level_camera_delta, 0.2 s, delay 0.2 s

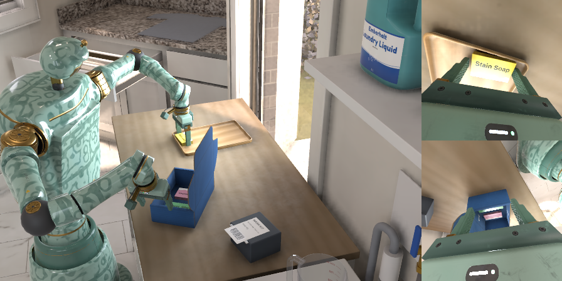R -199 926 1249, 11 91 39, -96 0 27, 80. L -150 1037 1863, 1 100 -1, -42 1 91, 95. Base. Camera 1057, -2 49 87, 100 3 0

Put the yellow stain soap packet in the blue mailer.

R500500500 L500502500500500500494 B500500500
